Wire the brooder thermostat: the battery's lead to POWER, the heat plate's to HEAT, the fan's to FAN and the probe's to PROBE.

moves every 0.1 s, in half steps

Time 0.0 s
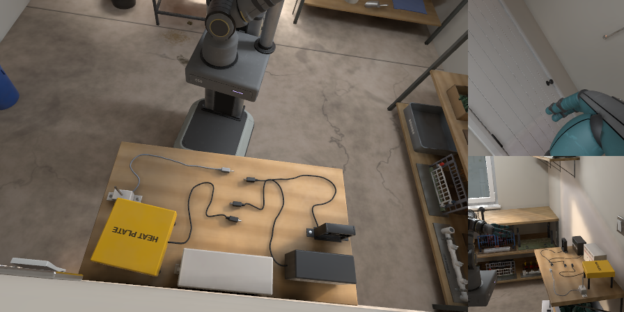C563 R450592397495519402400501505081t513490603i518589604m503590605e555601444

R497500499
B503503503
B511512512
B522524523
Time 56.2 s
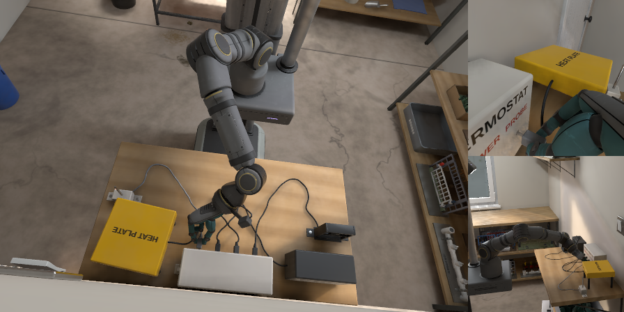C563 R498675277496581441400500506002t514528604i513547606m506538553e499613374

R501500484i506471484
R501500480
R503498479
R504500475
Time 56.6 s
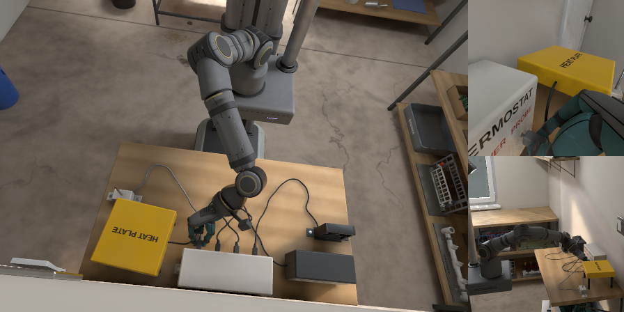C563 R498674276496581441400500506001t513529604i513548606m506538553e500614373

R504500473
R504502473
hold
Rt505527487
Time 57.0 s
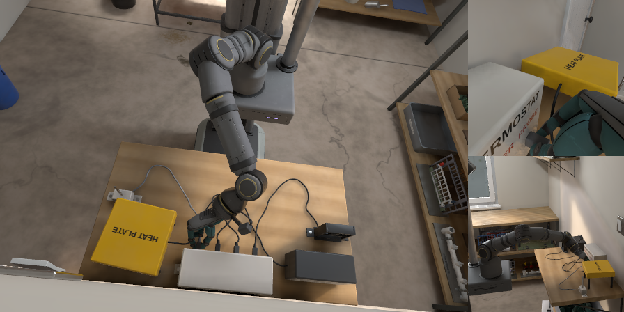C563 R498674274496581441400499506001t510530604i513549606m506538553e501615372

hold
hold
hold
R502502498
R501500508
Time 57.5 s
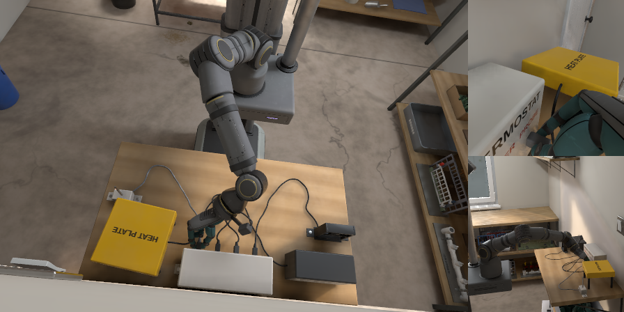C563 R498674274496581441400500506001t510530603i513549606m506538553e501615372

R500500510
hold
hold
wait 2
R500500502t502514495i503484494
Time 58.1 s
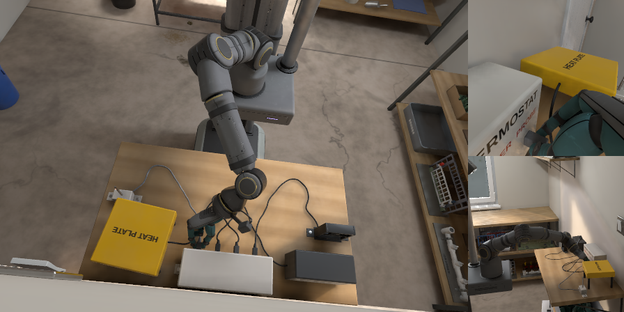C563 R498674275496580441400500506001t512529604i514549606m506538553e500614373

R500500500t499500500i500500501
Rt500499500i499501500
R500496500t499498500i498501499
R500484510500498500500t500498500i499501499
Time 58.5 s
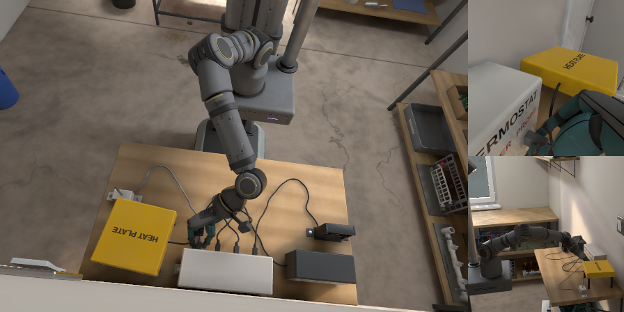C563 R498674275496581441400500506005t512527604i513551606m506537553e500614373

R501466522500496500500t500498499i500502499
R501454534498484498500t500492500i499509499m500499504
R504450540498470498500t501487500i500513499
R505452544498460498500t501483501i500515500m500498504e466448580
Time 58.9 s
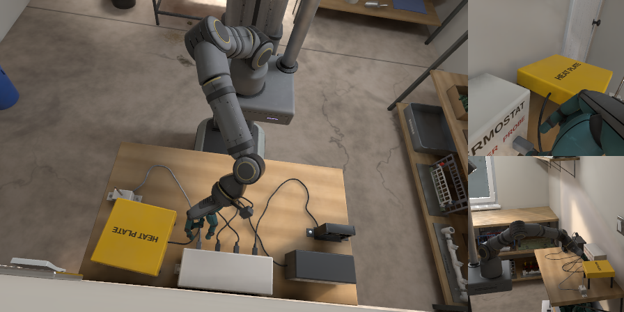C563 R498668279501580440400500499015t512520604i513559605m506537556e498608379

R509456547498454498500i500511500m500500505
R516462548498454498500t500494500m499500505
R520470550498452498500
R526476551498454498500m500501502
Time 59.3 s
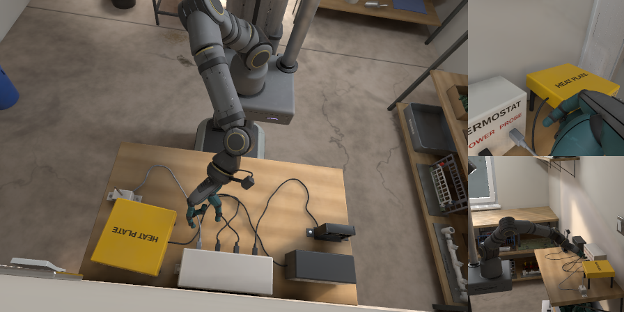C563 R502661288519579441405500470031t512509604i513570605m505536561e493600393

R528482552498454498500
R531486554498454498500e488480577
R531488554498452498500e485488575
R530488552498452498500e485494573
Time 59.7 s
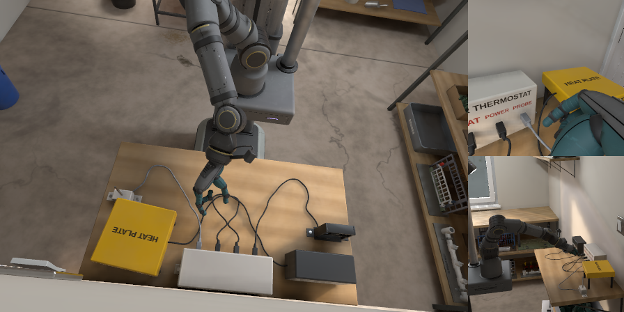C563 R507659297534578447416500446032t512509604i513570605m505537562e491596406

R530488550498452498500e486498569
R530488550498454498500e486502565
R530488548498456498500e483510559
R521492533498468498500e484510543
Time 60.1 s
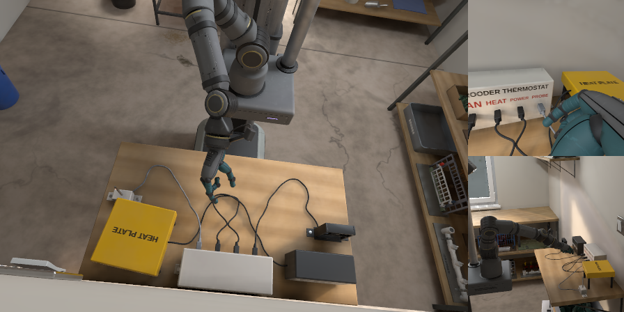C563 R513657305546577456432500427032t512509604i513570605m505537562e489596417

R511494519e489508522
Re495504507
R500500500
hold
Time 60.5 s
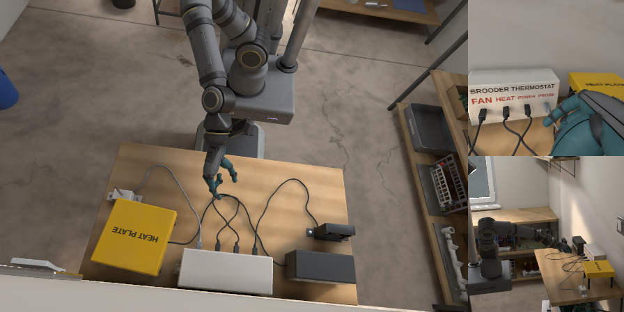C563 R513656307549577458436499423032t512509604i513570605m505537562e488596420

hold
hold
hold
hold
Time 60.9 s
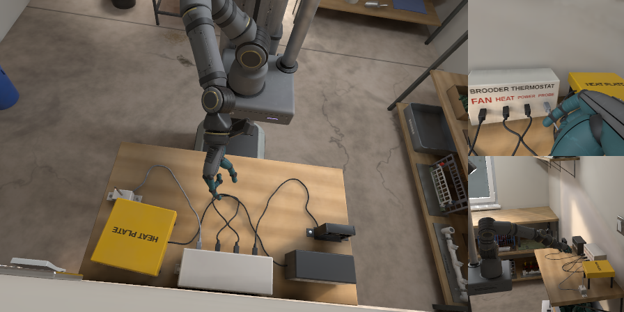C563 R513657307549577458436499423032t512509604i513570605m505537562e488597419

hold
hold
hold
hold
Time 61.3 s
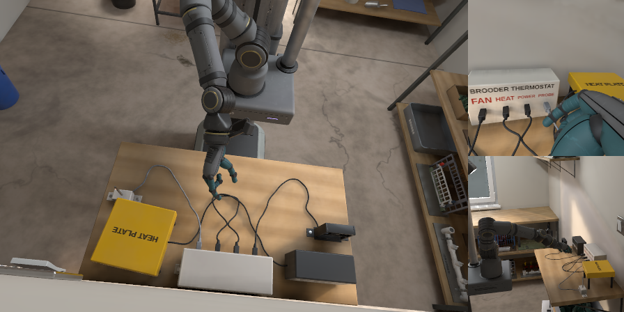C563 R513657307549577458436500423032t512509604i513570605m505537562e488597419

done
